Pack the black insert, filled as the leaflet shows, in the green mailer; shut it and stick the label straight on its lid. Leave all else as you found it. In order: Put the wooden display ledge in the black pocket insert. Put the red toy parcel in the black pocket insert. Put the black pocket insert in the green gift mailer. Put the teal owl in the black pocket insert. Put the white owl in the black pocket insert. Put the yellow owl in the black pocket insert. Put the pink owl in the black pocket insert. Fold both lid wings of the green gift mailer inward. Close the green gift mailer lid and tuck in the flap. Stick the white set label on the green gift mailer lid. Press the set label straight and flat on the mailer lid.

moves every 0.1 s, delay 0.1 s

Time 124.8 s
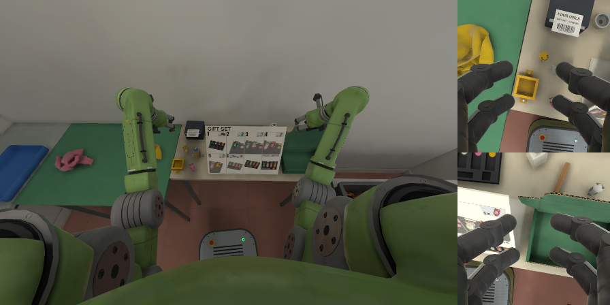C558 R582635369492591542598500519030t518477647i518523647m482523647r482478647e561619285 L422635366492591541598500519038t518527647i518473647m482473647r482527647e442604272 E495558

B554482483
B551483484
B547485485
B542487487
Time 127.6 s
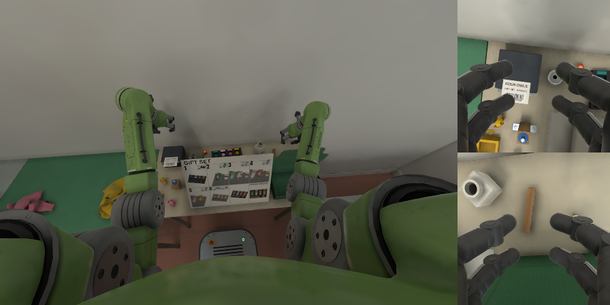C558 R575674375492598517600508501030t518477647i518523647m482523647r482478647e558624292 L422635366492591542598500519038t518527647i518473647m482473647r482527647e441604268 E495558

R489556509490507502500
R491548508491506502500
R492538506493505501500
R495521503496503500500
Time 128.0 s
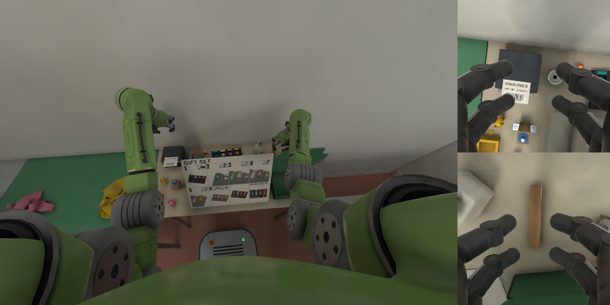C558 R570696379490599503599511490030t518477647i518523647m482523647r482478647e559621303 L422635366492591541598500519038t518527647i518473647m482473647r482527647e441604268 E495558

hold
R500499498501501500500
hold
R500500498
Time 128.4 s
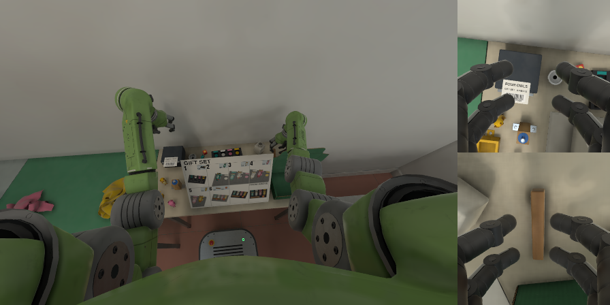C558 R570699379490599501599510487030t518477647i518523647m482523647r482478647e559621304 L422635366492591541598500519038t518527647i518473647m482473647r482527647e441604268 E495558

R500509499
R499518498
R499521498
R500519498
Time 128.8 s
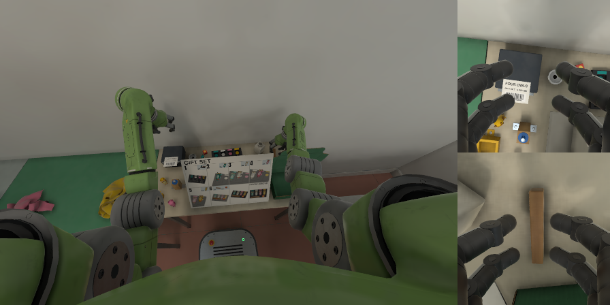C558 R569705379489599501599511487030t518477647i518523647m482523647r482478647e559621306 L422635366492591541598500519038t518527647i518473647m482473647r482527647e441604268 E495558

R500517498
R500514498
R499507499
hold
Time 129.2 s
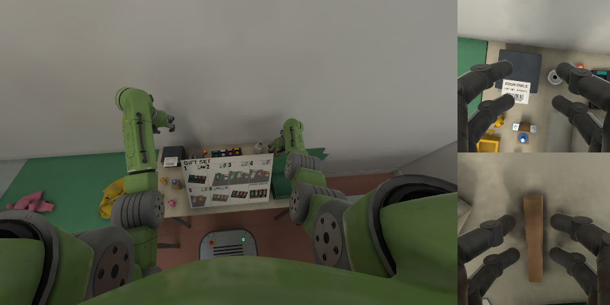C558 R570712379489599501599511487030t518477647i518523647m482523647r482478647e559621308 L422635366492591541598500519038t518527647i518473647m482473647r482527647e441604268 E495558

hold
R500499499
hold
hold
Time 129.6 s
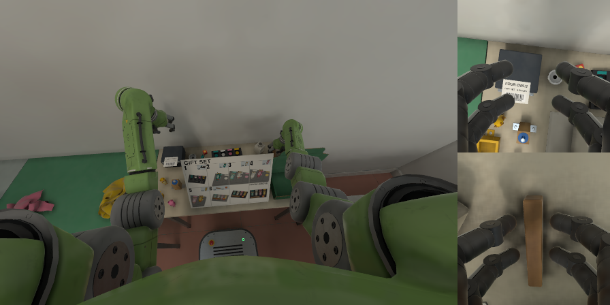C558 R570712379490599501599510487030t518477647i518523647m482523647r482478647e559621308 L422635366492591541598500519038t518527647i518473647m482473647r482527647e441604268 E495558

Rt500503500i500497500m500497500r500503500
Rt500509500i500492500m500492500r500508500
Rt500504499i500495499m500495499r500505499
Rt500515495i500479492m500479492r500521492
Rt500503500i500497500m500497500r500503500
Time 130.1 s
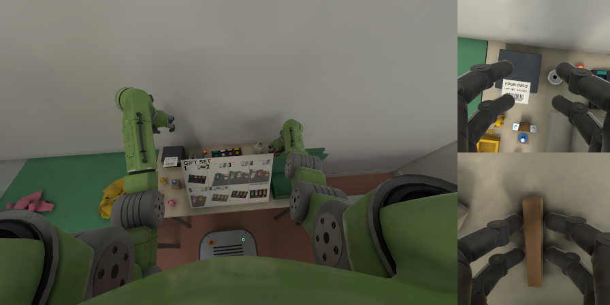C558 R570712379490599501599510487014t518485645i518515645m482515645r482486645e559621308 L422635366492591541598500519038t518527647i518473647m482473647r482527647e441604268 E495558

Rt500499501i500501501m500501501r500499501
Rt500511495i500483493m500482493r500518493
Rt500525486i500464478m500464478r500536478
Rt500532479i500457468m500456467r500544467
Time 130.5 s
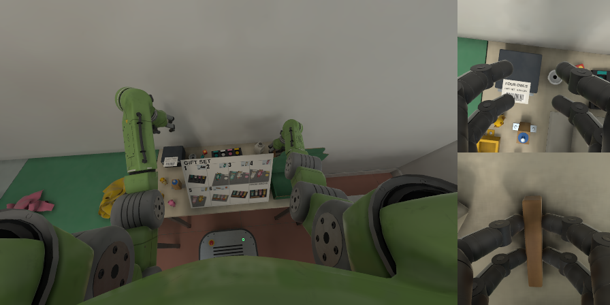C558 R570712379490599501599510487010t518487645i518513645m482513645r482487645e559621308 L422635366492591541598500519038t518527647i518473647m482473647r482527647e441604268 E495558

Rt500530480i500458469m500457468r500542468
Rt500530481i500459470m500458469r500542469
Rt500529482r500541470
hold
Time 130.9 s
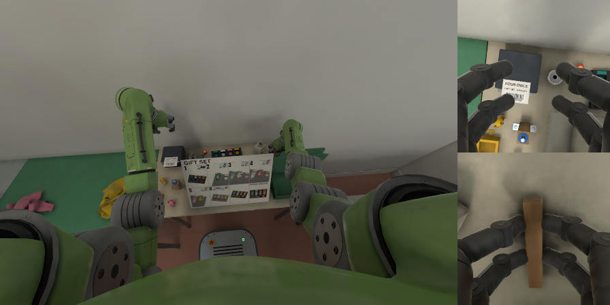C558 R570712379490599501599510487009t518488644i518513645m482513645r482488644e559621308 L422635366492591541598500519038t518527647i518473647m482473647r482527647e441604268 E495558

R499497498
R499487498
R498475497501498500500
R492468492502490500500
R482467484502481499500
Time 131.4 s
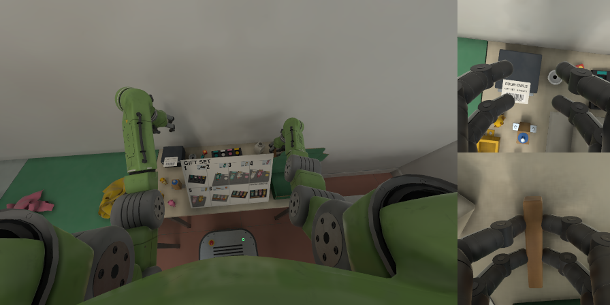C558 R569705378490599502599510490009t518488644i518513645m482513645r482488644e558623302 L422635366492591541598500519038t518527647i518473647m482473647r482527647e441604268 E495558

R469470478502473499500e483514472
R457475475502468499500e480516472
R449482478502466499500e479512478
R446488483501466498500
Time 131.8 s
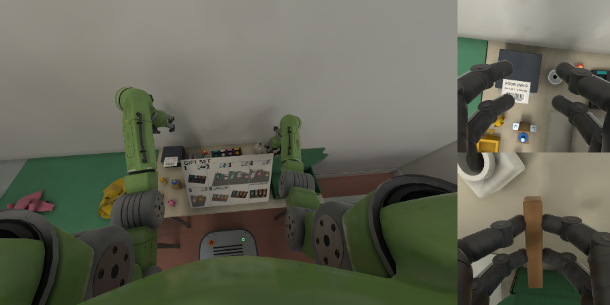C558 R555694370491600503596508529009t518488644i518513645m482513645r482488644e550629290 L422635366492591541598500519038t518527647i518473647m482473647r482527647e441604268 E495558

R444494487500466498500
R442498490499466499500
R440501493499466499500
R440503494499467499500
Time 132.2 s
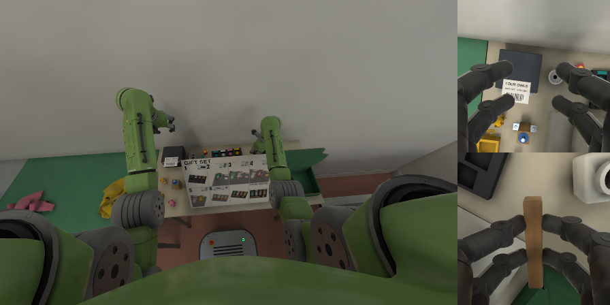C558 R532692365494600500571505570009t518488644i518513645m482513645r482488644e541630288 L422636366492591541598500519038t518527647i518473647m482473647r482527647e441604268 E495558

R440506494499468499500
R440508493499469500500
R441509492499470500500
R442510491498470500500
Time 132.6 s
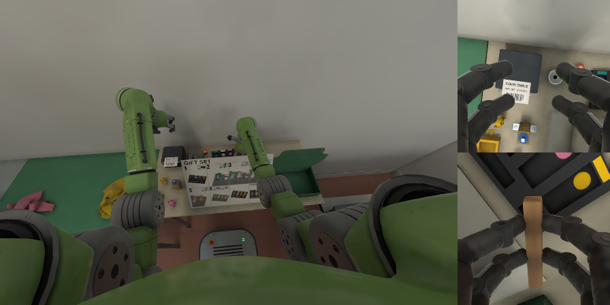C558 R507695362497600496533505594009t518488644i518513645m482513645r482488644e531629291 L422636366492591541598500519038t518527647i518473647m482473647r482527647e442604268 E495558

R447512489497469500500
R454514488497471500500
R471518491498479500500
R488518495499488500500
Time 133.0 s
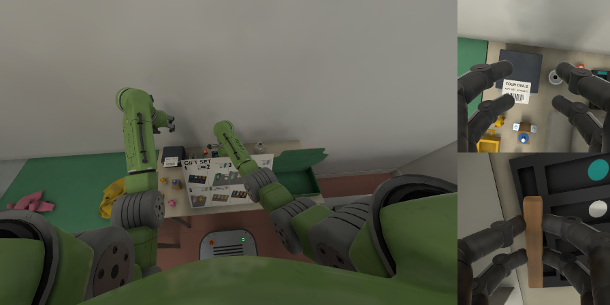C558 R487701358501600491491509599009t518488644i518513645m482513645r482488644e521625296 L422636366492591541598500519038t518527647i518473647m482473647r482527647e442604268 E495558

R498512498499495501500
hold
Rt500528483i500458469
hold
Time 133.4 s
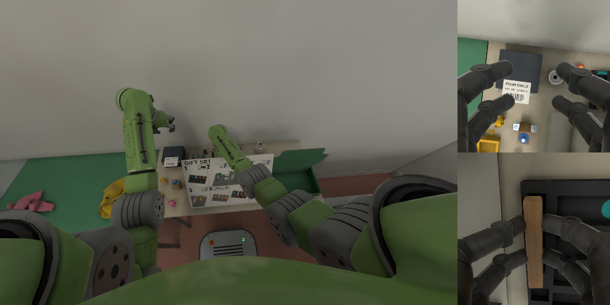C558 R485705357502599489484511598009t518488644i518513645m482513645r482488644e520625297 L422636366492591541598500519038t518527647i518473647m482473647r482527647e442604268 E495558

hold
R501499499
R502499500
hold
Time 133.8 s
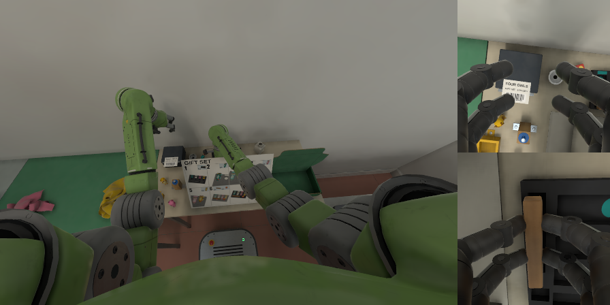C558 R485705357501599489484511598009t518488644i518513645m482513645r482488644e520625297 L422636366492591541598500519038t518527647i518473647m482473647r482527647e442604268 E495558

hold
hold
R500501499
R499502499
R499503499
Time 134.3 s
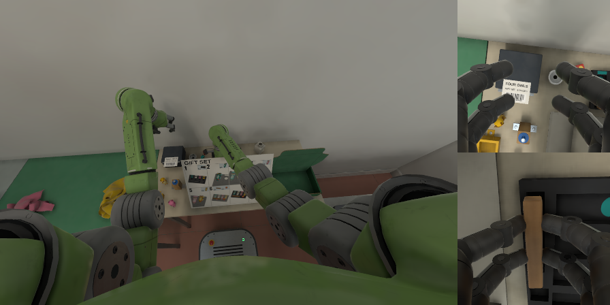C558 R485706357501599489484511598009t518488644i518513645m482513645r482488644e520625298 L422636366492591541598500519038t518527647i518473647m482473647r482527647e442604268 E495558

R500504499
R500504499
R501503499
R501501499
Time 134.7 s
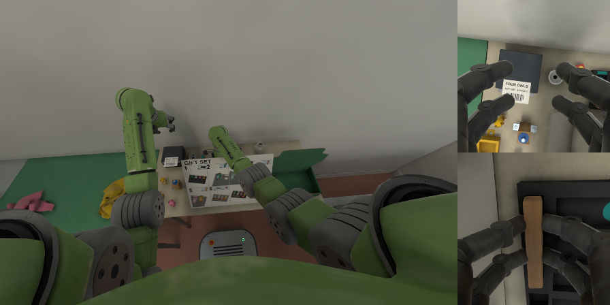C558 R485708357501599489484511598009t518488644i518513645m482513645r482488644e519624298 L422636366492591541598500519038t518527647i518473647m482473647r482527647e442604268 E495558

R501500499
Rm500457468r500541471
hold
Rt500522489i500466479m500465478r500533480
Rt500508497i500487495m500487495r500513495
Rt500499500i500500501m500500501r500500501
Rt500499500i500501500m500501500r500499500
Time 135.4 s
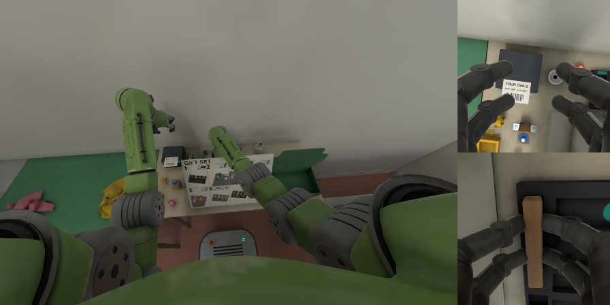C558 R485708357501599489484511598010t518487645i518513645m482514645r482487645e519624298 L422636366492591541598500519038t518527647i518473647m482473647r482527647e442604268 E495558

Rt500499499i500501499m500501499r500499499
Ri500501499
Rm500500499
hold
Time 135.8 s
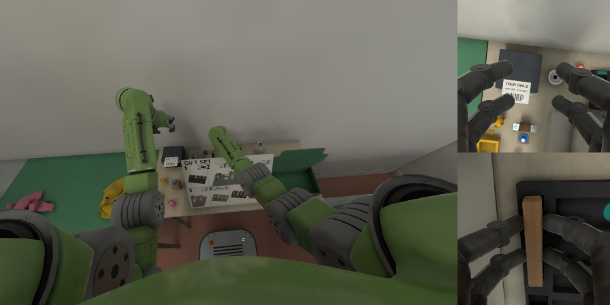C558 R485708357501599489484511598015t518485644i518515645m482516645r482485645e519624298 L422636366492591541598500519038t518527647i518473647m482473647r482527647e442604268 E495558

hold
hold
hold
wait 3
R501498499m500499500
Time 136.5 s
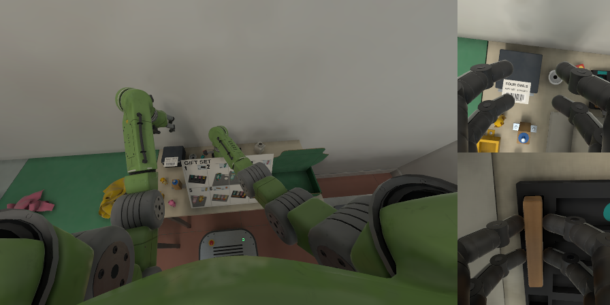C558 R485708357501599489484511598015t518485644i518516645m482516645r482485645e519624298 L422636366492591541598500519038t518527647i518473647m482473647r482527647e442604268 E495558

R501493499
R501488499
R501483499r500501500e501502497
R501483498
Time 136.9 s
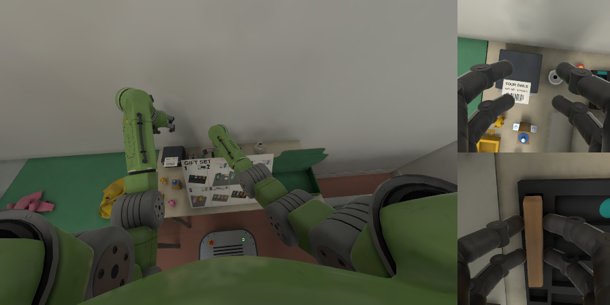C558 R485704357501599490484510598015t518485644i518516645m482516645r482485645e520625297 L422636366492591541598500519038t518527647i518473647m482473647r482527647e442604268 E495558

R501488499
hold
hold
R500499499
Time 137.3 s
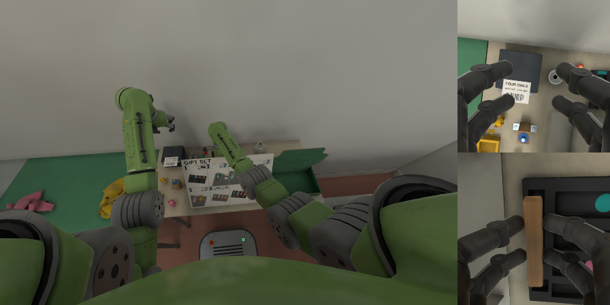C558 R485701358501599490484511598015t518485644i518516645m482516645r482485645e520625297 L422635366492591541598500519038t518527647i518473647m482473647r482527647e442604268 E495558

R500500499
R501504499
R502509499500501500500m500498499
R503511499r500501499
